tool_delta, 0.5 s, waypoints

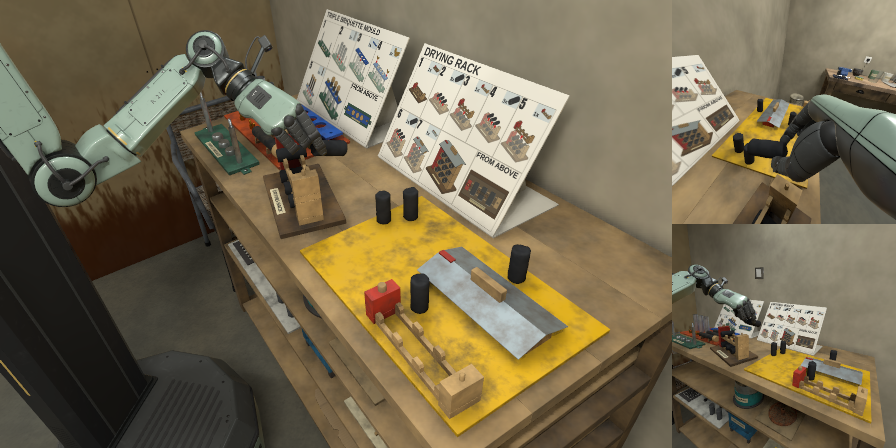R -86 453 849, 48 87 11, 47 -16 -87, 13, tips 20 34 148, 20 79 150, 8 54 76, -14 51 68. Base. Camera 656, -6 61 79, 100 9 0

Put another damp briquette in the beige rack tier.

R453368505502533533487t501515496i502486496m500500501r500500500 B500500500
